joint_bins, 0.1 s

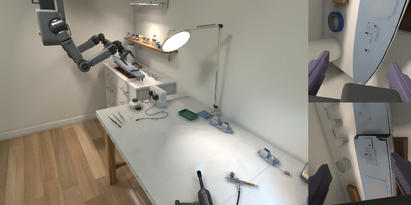R joints 20 3 0 102 -22 -82 -68, 634 -231 1010, 63 0 -78, -78 -1 -63, 94. L joints 19 3 0 102 -18 -82 -71, 633 239 1009, 63 1 -78, -78 0 -63, 94. Torso joints 559. Base. Camera -152 -1976 1496, 48 76 -44, 86 -51 5

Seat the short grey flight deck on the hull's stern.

done
